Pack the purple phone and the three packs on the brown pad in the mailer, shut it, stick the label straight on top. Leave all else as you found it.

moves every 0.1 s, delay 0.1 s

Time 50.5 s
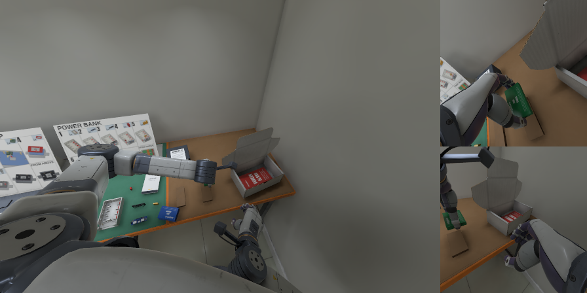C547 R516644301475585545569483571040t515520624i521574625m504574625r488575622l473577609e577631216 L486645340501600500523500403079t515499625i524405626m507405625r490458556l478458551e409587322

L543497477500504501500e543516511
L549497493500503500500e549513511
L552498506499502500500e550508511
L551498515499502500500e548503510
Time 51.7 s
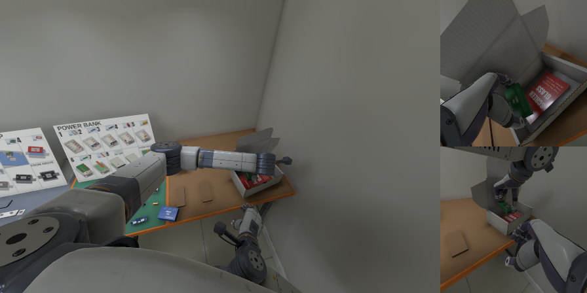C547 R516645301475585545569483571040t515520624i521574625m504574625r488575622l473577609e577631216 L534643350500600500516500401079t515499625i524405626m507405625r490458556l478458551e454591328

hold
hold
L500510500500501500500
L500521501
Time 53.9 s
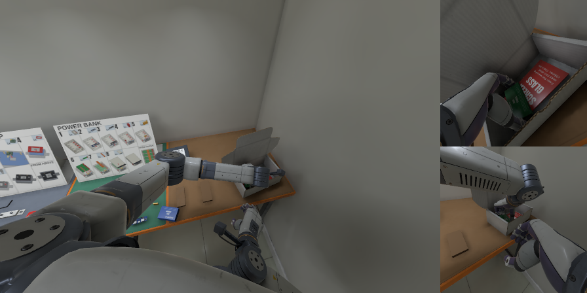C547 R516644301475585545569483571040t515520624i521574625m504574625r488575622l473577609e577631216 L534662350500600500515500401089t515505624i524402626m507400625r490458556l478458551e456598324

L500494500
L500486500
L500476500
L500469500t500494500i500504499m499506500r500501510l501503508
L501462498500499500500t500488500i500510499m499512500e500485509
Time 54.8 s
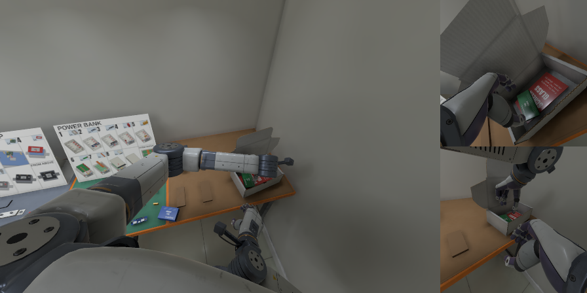C547 R516645301475585545569483571040t515520624i521574625m504574625r488575622l473577609e577631216 L536643347501600501521500402062t515491624i524414625m506413625r490460566l479461559e458592327

L520509472500485501500t500490500i500512500m500512500
L512515483500491500500t500491500i500512500m500512500
L504522493t500491500i500505500m500510500
L500525499500499500500t500497500i500505500m500505500
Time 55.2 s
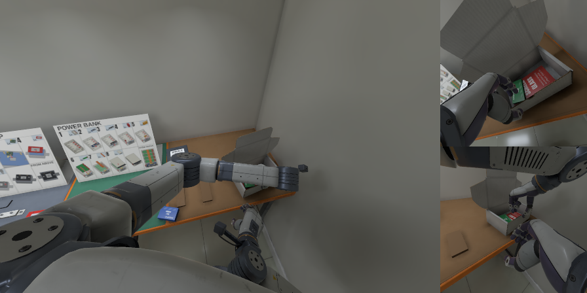C547 R516644301475585545569483571040t515520624i521574625m504574625r488575622l473577609e576631216 L543647337500600500539500408033t515478625i524431625m506429625r490460566l478461559e470597321

L499521500t500496500m500503500
L500513500t500497499
Lt501487497i499506499m500506498r500500498l500500498
Lt500496499i499502499m500502499r500500499l501500500
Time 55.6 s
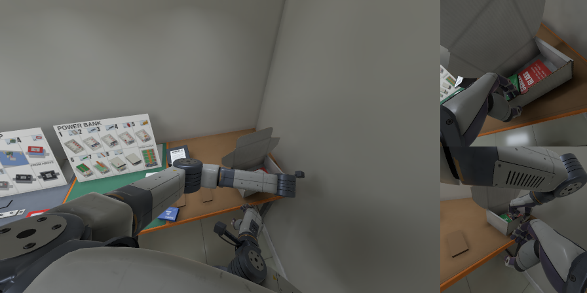C547 R516645301475585545569483571040t515520624i521574625m504574625r488575622l473577609e577631216 L543655336500600500540500408022t515472624i524436625m506435625r490460566l478461559e471600318

Lt501491498i499505499m500505499r500500498l501500499
Lt499501502i500502501m500502502r500500501l500500501
Lm500502501l500500501
Lt499501502i501503501m500504501
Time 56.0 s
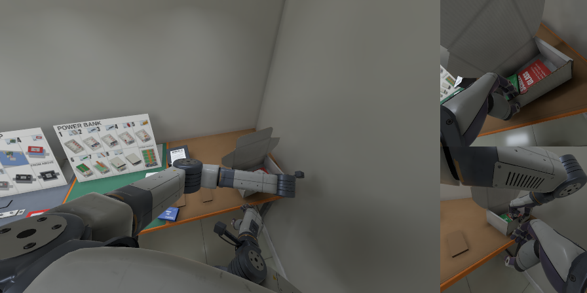C547 R516645301475585545569483571040t515520624i521574625m504574625r488575622l473577609e577631216 L543655336500600500540500408009t516465624i523440625m506440625r490460565l479461559e471600318

L500501500t500496500i501505500m500505500
Lt500494500i500506500m500505500
Lt500494500i500506500m500506500
Lt500495500i500505500
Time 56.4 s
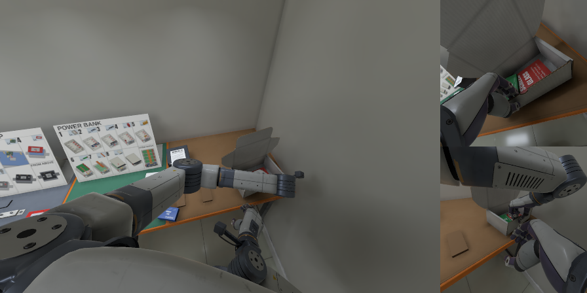C547 R516645301475585545569483571040t515520624i521574625m504574625r488575622l473577609e577631216 L543655336500600500540500408002t515462625i524445626m506445626r490460566l479461559e471600318

Lt501487495i498507497m499506497r500500499l500500499
Lt504470485i496515492m499513491r500500497l500500498
Lt507457472i494522487m498520485l501500497
Lr500500497
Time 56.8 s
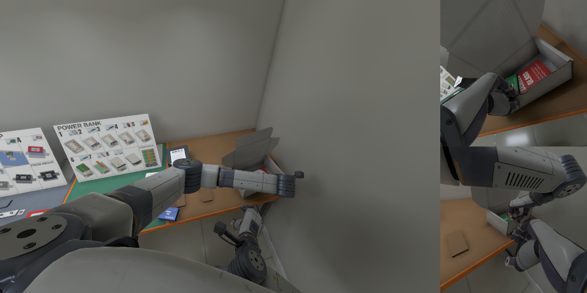C547 R516645301475585545569483571040t515520624i521574625m504574625r488575622l473577609e577631216 L543655336500600500540500408000t516460624i525448625m509447625r490460564l479461558e471600318

Lt506457472i492523488m495521487r500500497l501499497
Lt507458473
Lr500500497l500500498
Ll500500498
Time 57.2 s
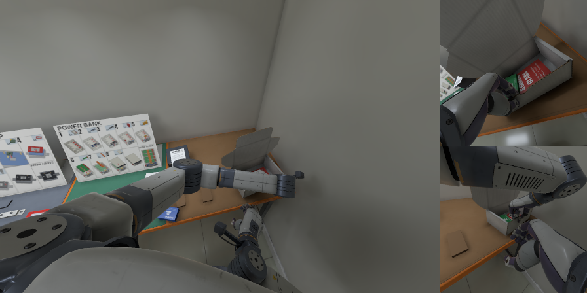C547 R516644301475585545569483571040t515520624i521574625m504574625r488575622l473577609e577631216 L543655336500600500540500408000t515459624i525448626m507447625r490460561l479460555e471600318

Lr500499497l500500498
hold
L495499501500502500500r500499498l500499498e494497505
L487499502500506500500e482496509
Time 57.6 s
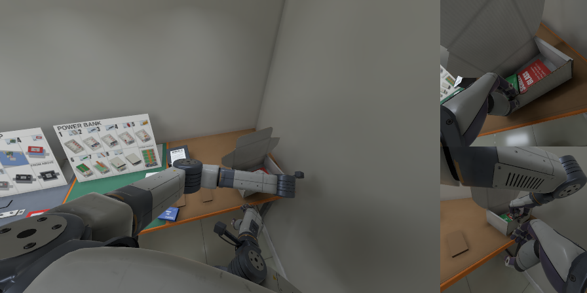C547 R516644301475585545569483571040t515520624i521574625m504574625r488575622l473577609e577631216 L543655336500600501539501408000t515459624i525448626m507447625r490459558l479460552e470600318

L477500503499510500500e469497512
L469500504499512500500r500499499l500499499e460497512
L465500507500514500500e454494512
L464500509500514500500e453491511
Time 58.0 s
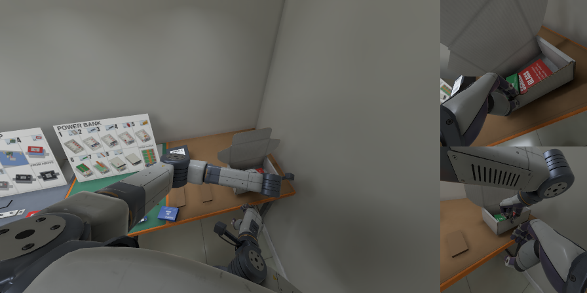C547 R516645301475585545569483571040t515520624i521574625m504574625r488575622l473577609e577631216 L532655338500600500523500403000t515459624i525448625m507447625r490458556l478458551e455598323

L463500510500514500500e451489510
L463499512499514500500
L467499512499513500500
L474500511500510500500
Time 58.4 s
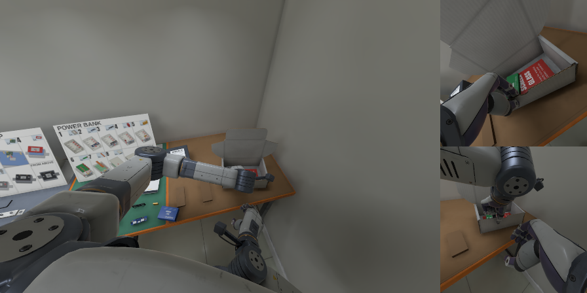C547 R516644301475585545569483571040t515520624i521574625m504574625r488575622l473577609e577631216 L517655343500600500503500400000t515459624i525448625m507447625r490458556l478458551e435593327

L483500507500506500500
L492500503500503500500
Li493522488m497522486r499499499
hold
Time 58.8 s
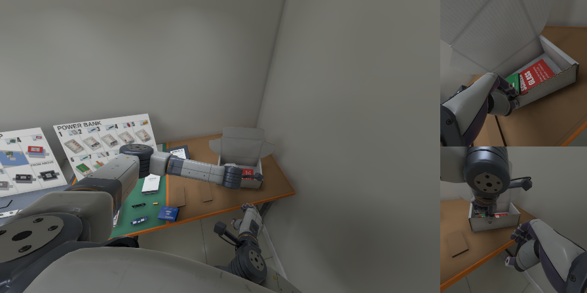C547 R516644301475585545569483571040t515520624i521574625m504574625r488575622l473577609e577631216 L512655345500600500497500400000t515459624i524449625m507447625r490458556l478458551e429592327

hold
L495500503500503500500
L489500506500508500500
L484499508500512500500
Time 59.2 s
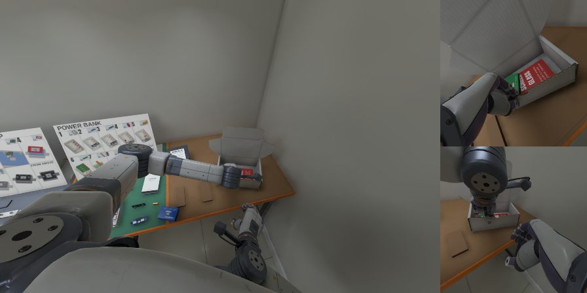C547 R516644301475585545569483571040t515520624i521574625m504574625r488575622l473577609e577631216 L510655346500600500492500400000t515459624i524448625m507447625r490457556l478458550e426591326

L481499509500513500500e473484500
L480499510500514500500
L480500510499515500500
L481500511499515500500
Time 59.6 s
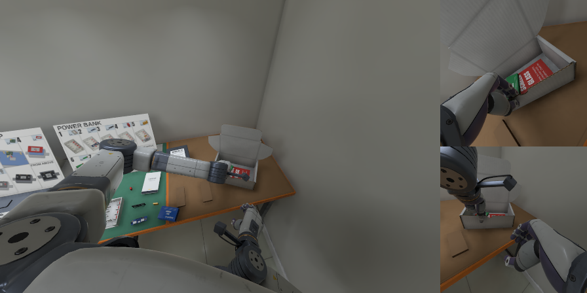C547 R516644301475585545569483571040t515520624i521574625m504574625r488575622l473577609e577631216 L504655350500600501475500403000t515459624i524448625m507447625r490457556l478458550e418586326

L481499511500514500500
L483499509500512500500
L487499507500509500500
L493499504500505500500t509457473
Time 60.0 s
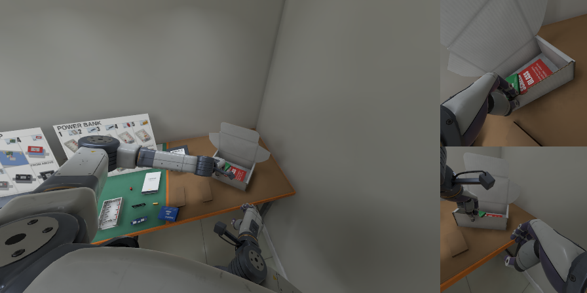C547 R516644301475585545569483571040t515520624i521574625m504574625r488575622l473577609e577631216 L497655354500600500457500410000t515459624i524448625m507447625r490457556l478458550e408580324

hold
L500500500
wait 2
Lt504476490i497512495m499512494
Lt499500500i500501500m500501500
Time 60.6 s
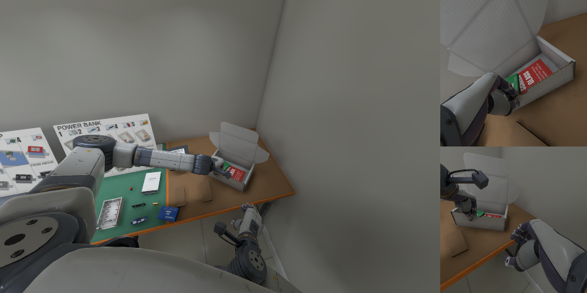C547 R516644301475585545569483571040t515520624i521574625m504574625r488575622l473577609e577631216 L495655354500600500455500411000t515459624i524448625m507447625r490457555l478458550e406579324

Lt500502500i500498500m500498500
Lt500503499i499496499m499496499
Lt500509499i501489500m499490499r500501502l500501501
Lt500522499i500478500m499478500r500502506l501502505
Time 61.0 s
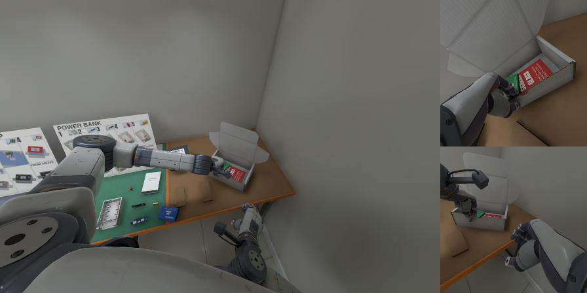C547 R516644301475585545569483571040t515520624i521574625m504574625r488575622l473577609e577631216 L496655355500600500455500411007t515464624i524443625m507442625r490458556l478459551e406579324

Lt500525500i500477500m499476501r500501504l500501504
Lt500517500i499483499r501502504l501502504
Li499492500r500501505l501501504
Ll501501504
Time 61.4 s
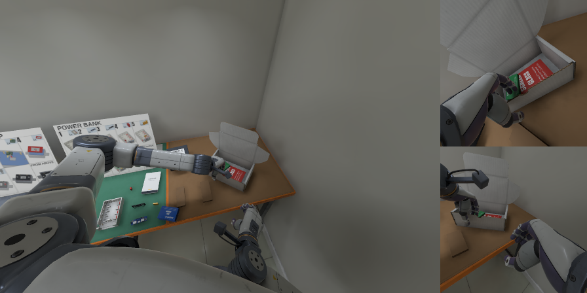C547 R516644301475585545569483571040t515520624i521574625m504574625r488575622l473577609e577631216 L496655354500600500455500411054t515488624i524419625m506419626r490460562l479461556e406579324

Lr500499503
Lr500500502
Lr500500501l500500501
L500499500
L500495500
L500488500
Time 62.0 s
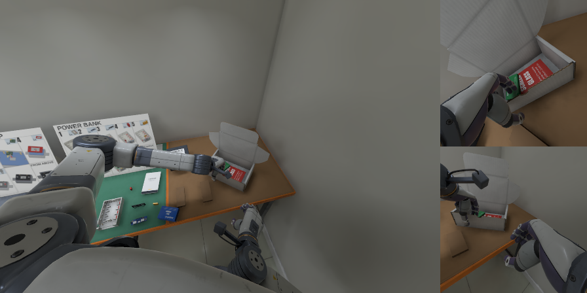C547 R516644301475585545569483571040t515520624i521574625m504574625r488575622l473577609e577631216 L495655354500600500455500411055t515488624i524418626m506418626r490460566l479461560e405579324

L499478500500501500500t500511501i500488500m500488500e494486502
L496469499500503500500t500518501i500481500m500481500e490480501
L487468496500508500500i500485500e479476495
L475471491500516500500t500508499i500493499
